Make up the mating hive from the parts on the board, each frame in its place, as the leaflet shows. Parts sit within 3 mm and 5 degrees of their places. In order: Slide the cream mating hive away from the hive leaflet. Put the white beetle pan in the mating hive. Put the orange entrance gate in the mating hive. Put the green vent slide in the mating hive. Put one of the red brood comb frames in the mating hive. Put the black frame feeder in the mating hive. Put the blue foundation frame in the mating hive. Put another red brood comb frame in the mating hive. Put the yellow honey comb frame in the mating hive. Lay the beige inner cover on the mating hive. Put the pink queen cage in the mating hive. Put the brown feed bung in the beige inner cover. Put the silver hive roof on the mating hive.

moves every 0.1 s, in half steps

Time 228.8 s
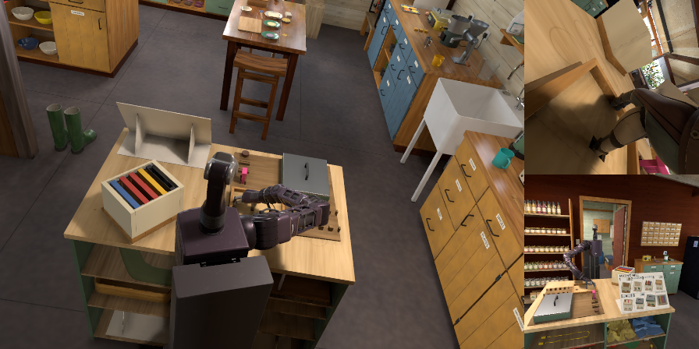C541 R536826564484592535402482503073t514502606i519587604m505587606r492534556l483533550e591757499

Ri500498500
Ri501500500
Ri501503500
Ri501503500
hold
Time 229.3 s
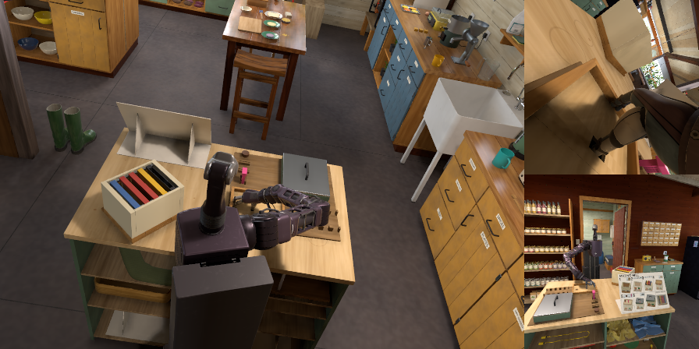C541 R536826564484592535402482503072t514502606i519586605m506586606r492534556l483533550e591757499

Ri501503499
Ri501504499
Ri501505498
hold
Ri501505498m498533486
Ri501506498
Ri502506498
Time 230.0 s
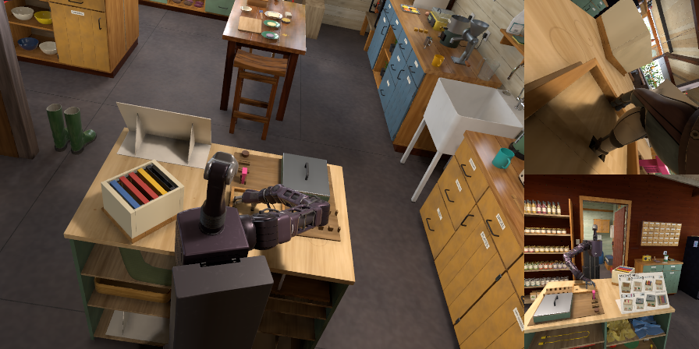C541 R536826564484592535402482503073t514502606i519587605m506587606r492534556l483533550e591757499

Rt504459479
Ri502507497
hold
hold
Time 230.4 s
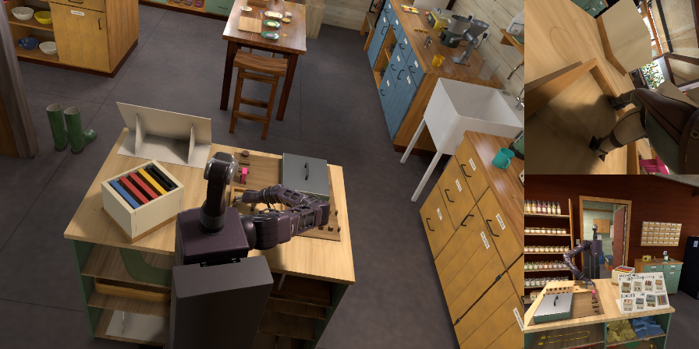C541 R536826564484592535402482503073t514502606i520587604m506587606r492534556l483533550e592757499

hold
Rm497533486
Ri502505498
Ri502504498
Ri501503499
Ri501502500
Ri500500501
Ri500499501
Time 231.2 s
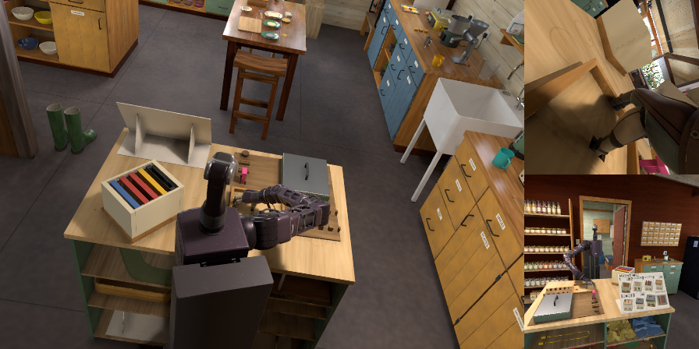C541 R536826564484592535402482503073t514502606i520587605m505587606r492534556l483533550e591757499

Rt503460479i500498500
Ri500498500
Rt502460479i500502500
Ri500504499
hold
R500500500t501461479i500503499
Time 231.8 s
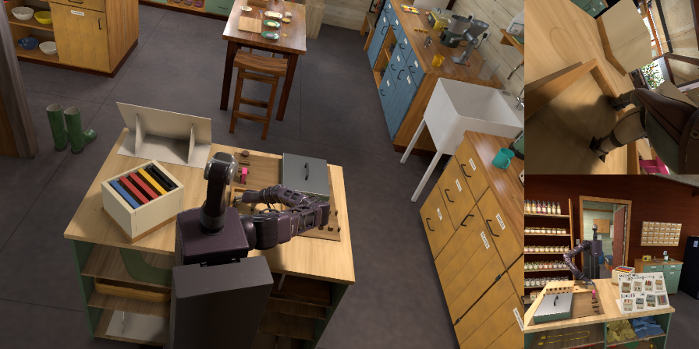C541 R536826564484592535402482503073t514501606i520586605m505586606r492534556l483533550e592757499

R500494500i500504499
R500486500t500461480
R497474500t499461480i500505498
R496462498t500462480e510470503
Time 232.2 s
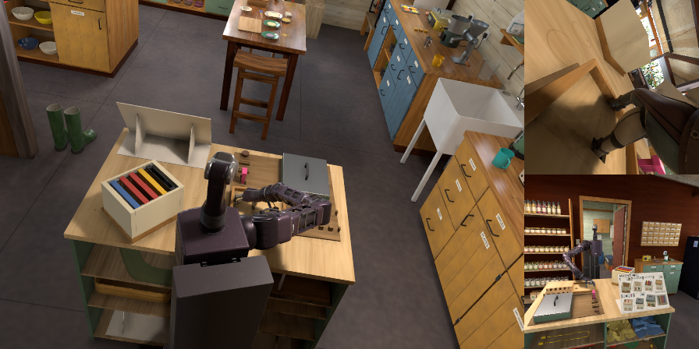C541 R536823564485592535402482503073t512500606i520585606m505586606r492534556l483533550e592755499

R496444498t500463481i499507497
R497424500i499509496
R498404497
R498392497t501464482i500510496m499533486
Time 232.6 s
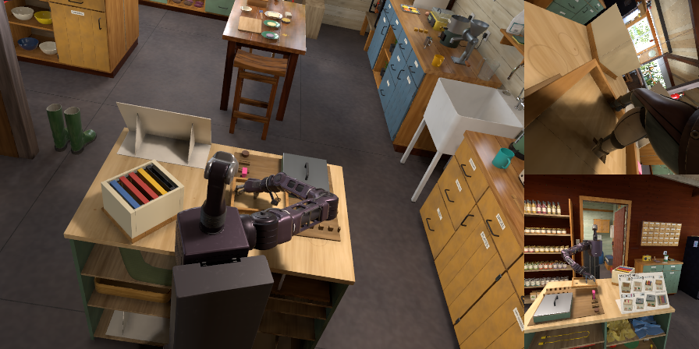C541 R536810564485592535402483503073t512500606i520585606m504586606r492534556l483533550e596747498

R496386498i500511496
R496384498t501464483
R492384499t501465483i500512495e511458494
R485386497499496498500i500512495m500532486e506460498
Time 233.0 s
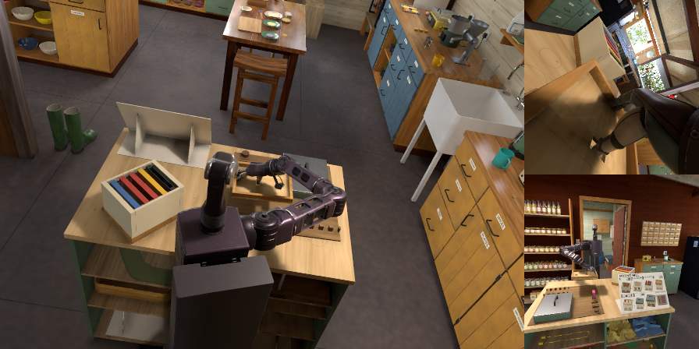C541 R535784564485592535402483503073t513501606i520587605m505587606r492534556l483533550e600738495

R461398492499492498500i500512495e493468513
R433418486500486500500t501464484e483480524
R408450483500482500500i500512494e468486540
R393478480500478500500t501464483e457494549
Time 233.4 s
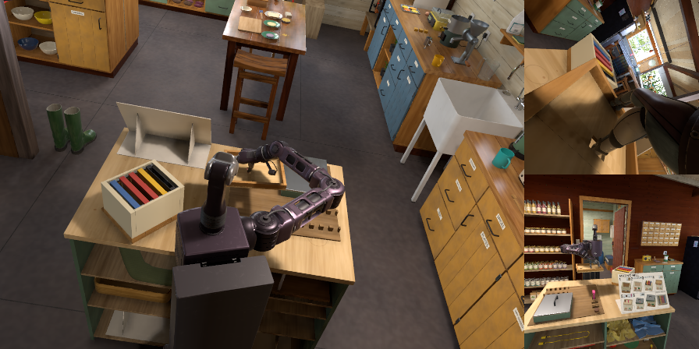C541 R521771561482592533402483493072t514503606i520588605m505589606r492534556l483533550e596733500

R387496479499476498500t500463483i499512494m500531486e451498551
R386502477500476500500t498462483e442500555
R386504477500476500500
R388506476500476500500i499513493
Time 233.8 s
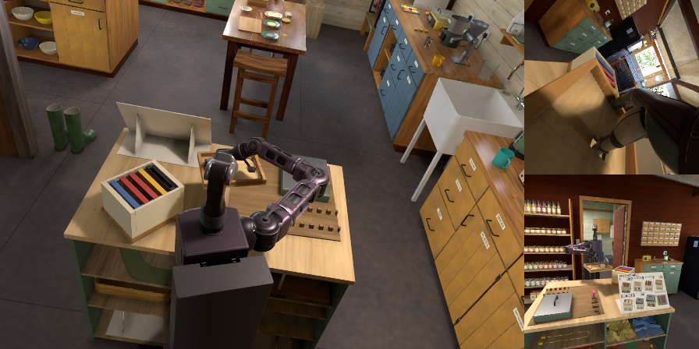C541 R498771557476593529404483476073t513503607i520588605m505589606r492534556l483533550e585733511

R389504478500478500500
R390504479502478499500
R389504478502478499500e418500541
R389504475500476500500i499513493e410502537
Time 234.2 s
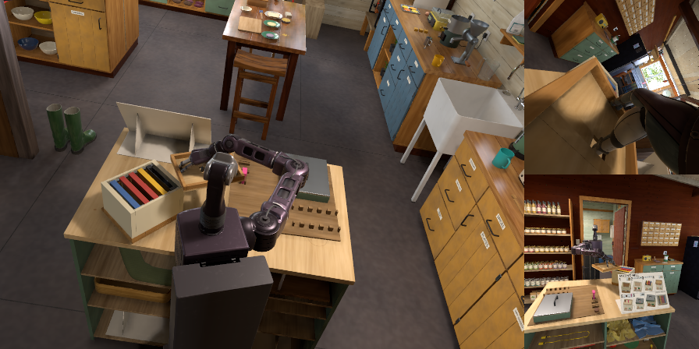C541 R476773553472593525409483462073t513503607i520588605m505589605r492534556l483533550e568734520

R388504476500476500500m501530486e403506532
R388504476500478500500t499462483i499514493e401506526
R389506478502478499500
R389504478503478500500
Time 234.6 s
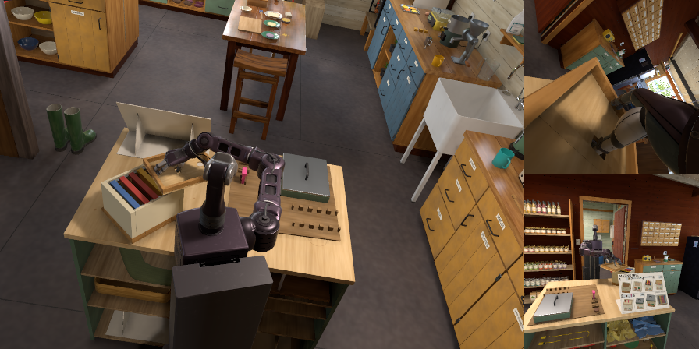C541 R453774548469593520417483447073t513504607i520589604m505590605r492534556l483533550e547736525

R389502478503476500500
R388504476502476499500
R392504478502478499500m501529487e374502484
R400506479502480499500e378496473
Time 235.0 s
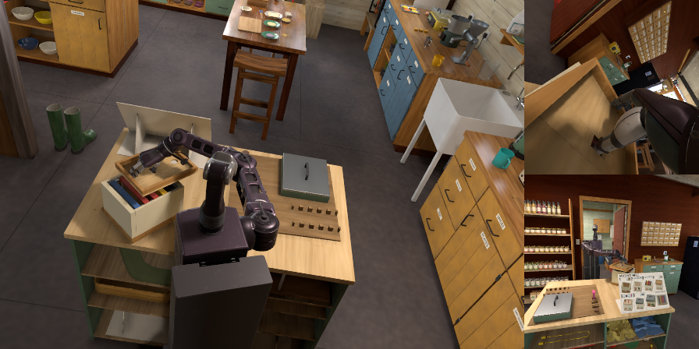C541 R431776544466593514426483435073t513504607i520589604m505590605r492534556l483533550e523739524

R418504483503484500500
R442502487503490500500i498514493
R469498493500494500500t499461482
hold
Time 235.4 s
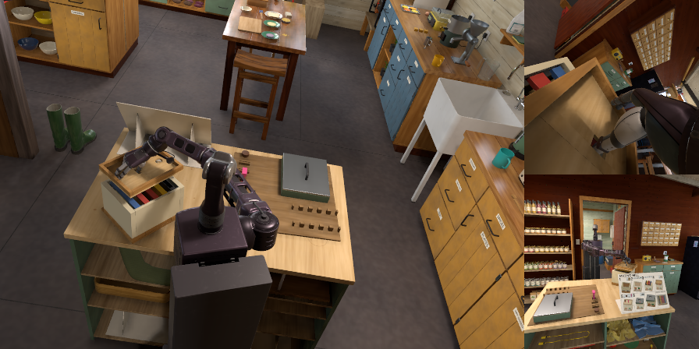C541 R421776541465593511432482429073t513504607i520589604m505590605r492534556l483533550e505738518

Rm501528487
hold
Rt500462483
R501498494503502500500
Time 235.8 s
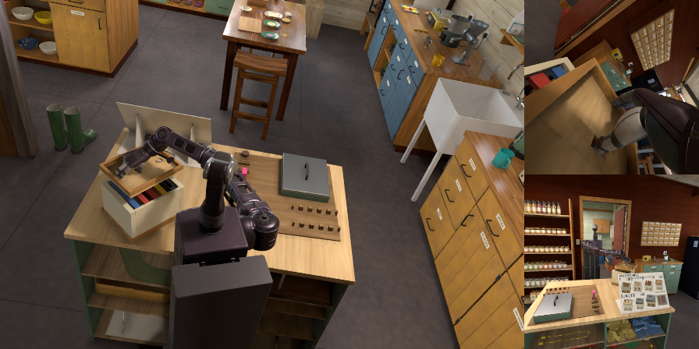C541 R421776541465593511431483429073t513504607i520589604m505590605r492534556l483533550e505738518

R502504480504502505500
R508512461502504509500t501462484m501528488
R512516453501504512500
R512516453500504513500
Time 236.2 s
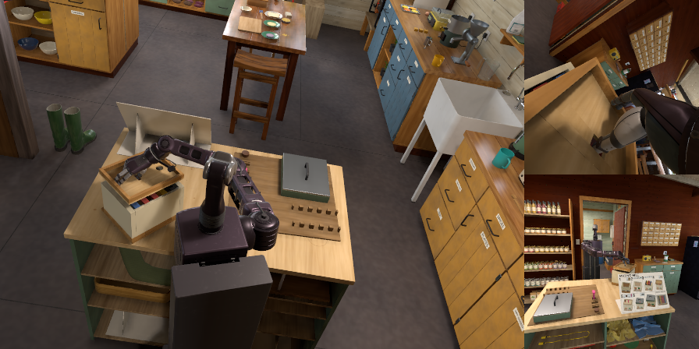C541 R422779536460591513431480431073t514504607i520590604m505590605r492534556l483533550e514742521

R505508468i498513493m501527488
Rt499462483i498512493
Rt498462483
Rt498462483i498512493
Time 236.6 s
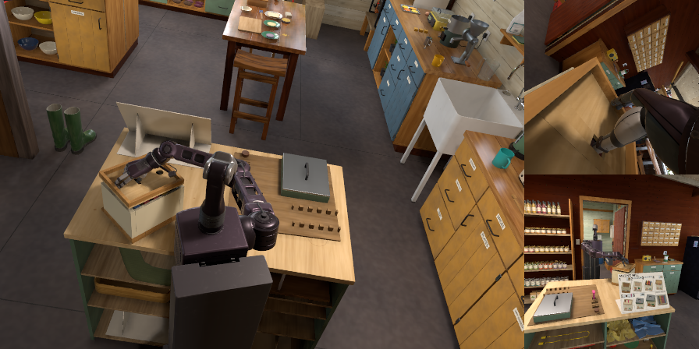C541 R423780532457589513431477432073t514504607i520589604m505590605r492534556l483533550e518744522

R500498497i498512493
hold
hold
R501500494498498497500t499463484
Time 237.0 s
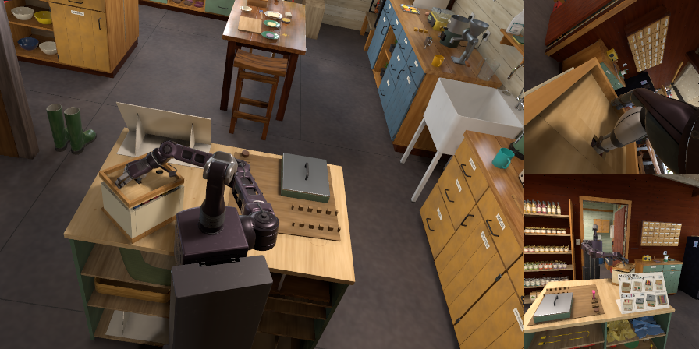C541 R423780532457589513431477432073t514504607i520589604m505590605r492534556l483533550e518744522

R501504492495498494500
R503508490495498494500t499463484m501526489
R502510493
R502508499500500497500
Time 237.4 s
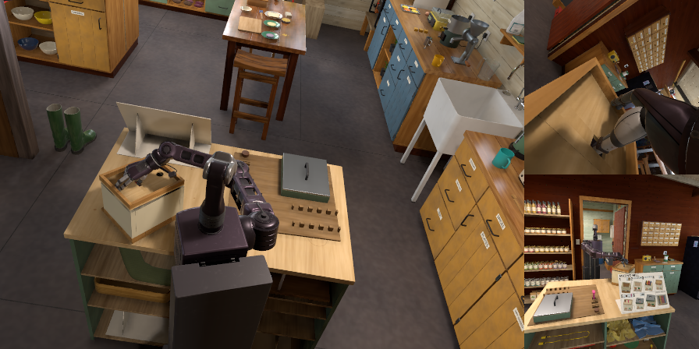C541 R423782531460591510431477431073t514504607i520589604m505590605r492534556l483533550e517745522

R501506504
R499504506i498513493
R500502503502500499500
R500502500504500499500m501526489
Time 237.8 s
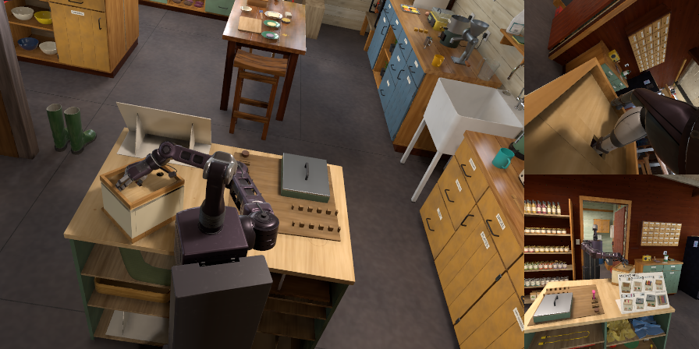C541 R423783532460591510431477431073t514504607i520589604m505590605r492534556l483533550e516745521

R500504497
R500506497504500499500
R499506496504500499500
R499506496507500499500
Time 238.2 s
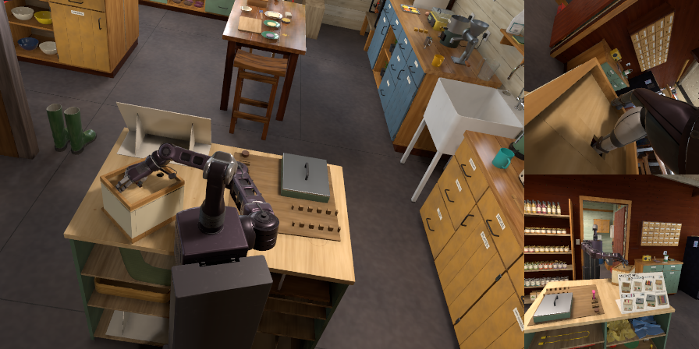C541 R423785532460591513431479431073t514504607i520589604m505590605r492534556l483533550e517746521

R499504496m501525489
hold
Rm501525490
R500498497t499463483
hold
Rt498475491i499506497m501514495
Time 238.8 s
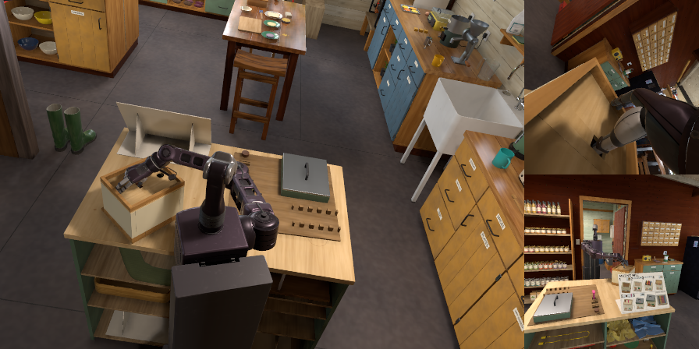C541 R423786532460591514431480431073t514503607i520589605m505590605r492534556l483533550e517746521

Rt499490496i500498500m500500499
R499500498t499493498i500496501m500496500
Rt499496498i500496500m500495500
Rm500494500
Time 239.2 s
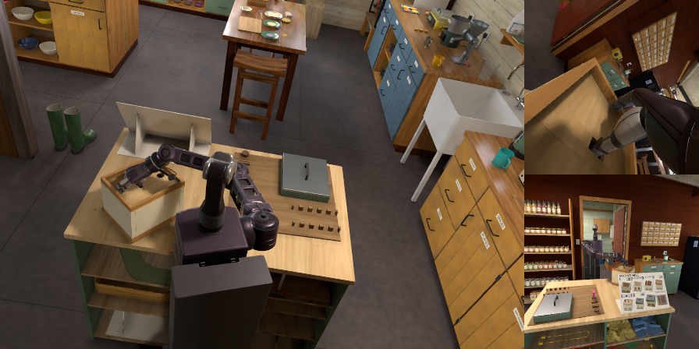C541 R423786532460591514431480430071t514501606i519583606m505586605r492534556l483533550e517746521

Rt499498498i501501499m500494500
Rt499497499i501502498
hold
Ri500503498
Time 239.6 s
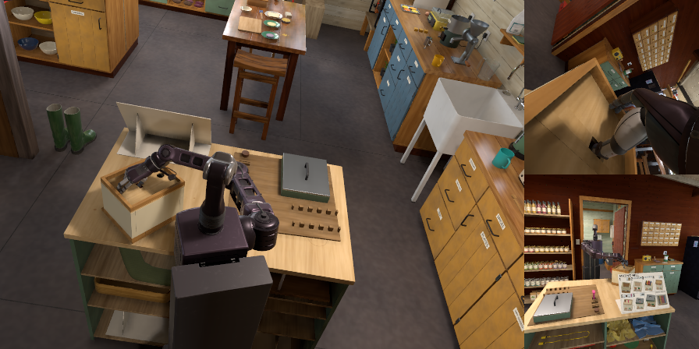C541 R423786532460591514431481431065t514503605i520581606m505580605r492534556l483533550e517746521

Ri500499499
Rt499495499
hold
Rt498494499
Rt498493499
R502498499t498492499
R499494498e497490502
R499484498t498492499
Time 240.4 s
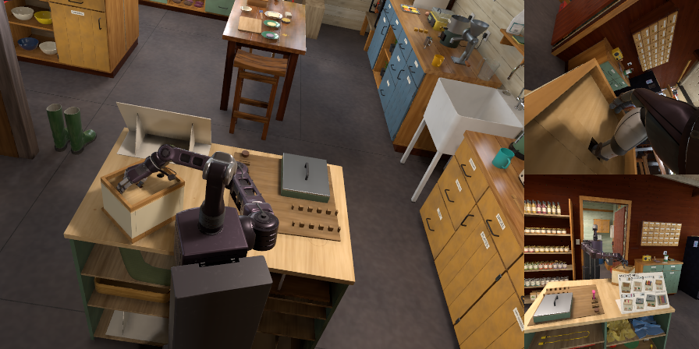C541 R423785532460591514431481430066t513501605i520580605m505580605r492534556l483533550e517745521

R503470500
R510454500t498493499
R519432495t500497499
R524422489t501503500
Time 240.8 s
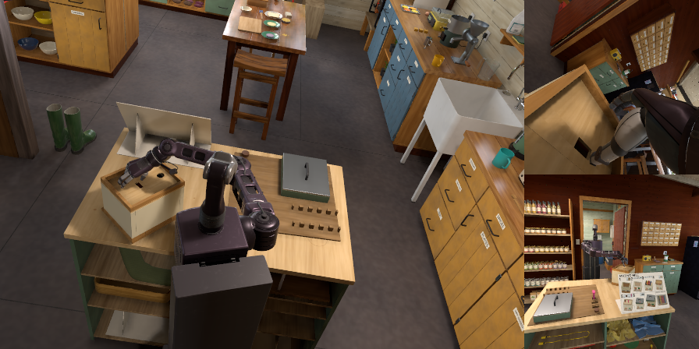C541 R425777532460591514431481431073t511494604i520580605m505580605r492534556l483533550e519740523

R523428487t501505500e530456509
R517452489t501504501e522468506
R508476494e510484503
Re503498500
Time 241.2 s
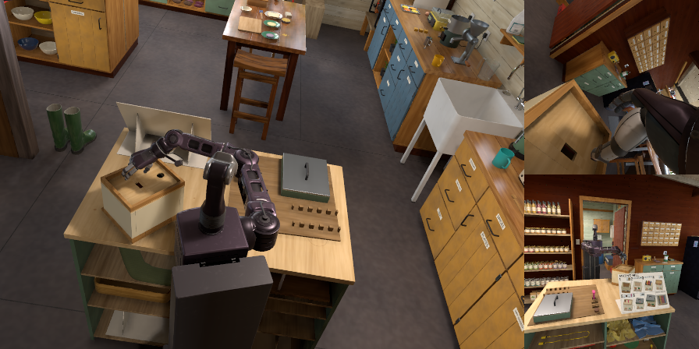C541 R429766531460591515431481431069t512498604i520580605m505580605r492534556l483533550e524734524

hold
hold
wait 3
R499500496
hold
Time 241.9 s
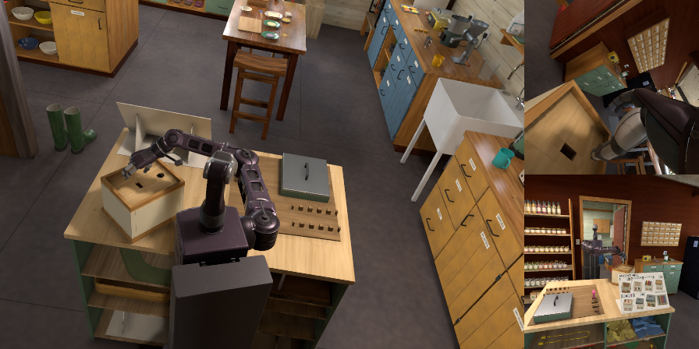C541 R429766531460591514431481430068t512499605i520580605m505580605r492534556l483533550e524734524

R499500496
hold
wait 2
B498496507
B494489521
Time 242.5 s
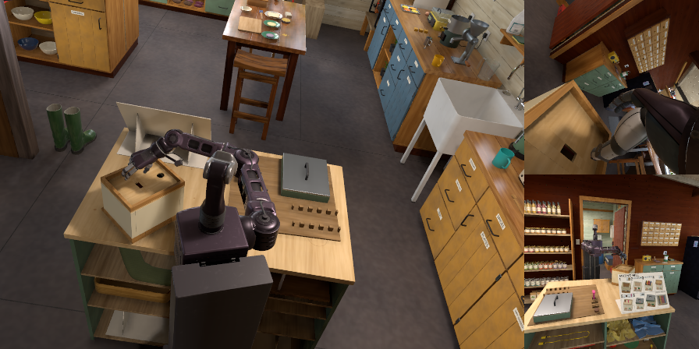C541 R428766530460591514431481430068t512499605i520580605m505580605r492534556l483533550e524734524

B489480539
B486472554
B484466564
B482464569
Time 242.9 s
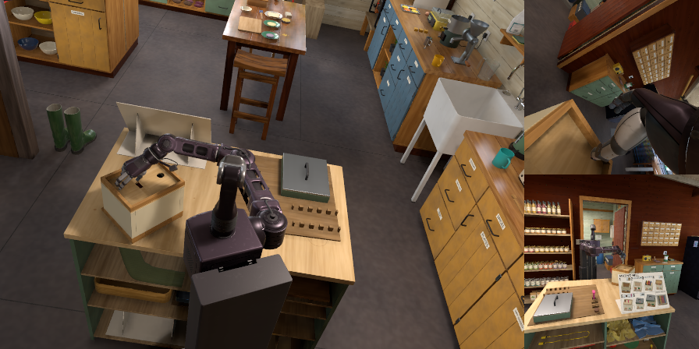C541 R425766516459591509442481421068t512499605i520580605m505580605r492534556l483533550e521734524

B482465568
B484468561
B488474549
B492483532
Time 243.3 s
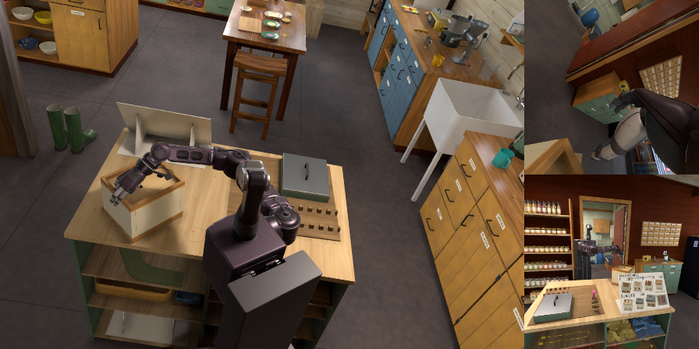C541 R425766499458591501456481412068t512499605i520580605m505580605r492534556l483533550e517734523

hold
hold
hold
R517506509502504499500t500511500i500487500m500488500 B500499501
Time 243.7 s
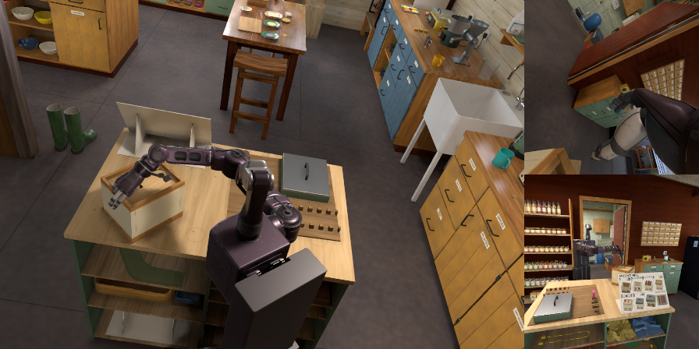C541 R424766496458591500458481411068t512499605i520580605m505580605r492534556l483533550e516734523

R544510524503510500500
R571516539506518501500t500510500i500487500m500488500
R584520549507522499500t500509500i500495500m500495500e592490537
R589524552507524499500t500503500i500495500m500495500e600486534
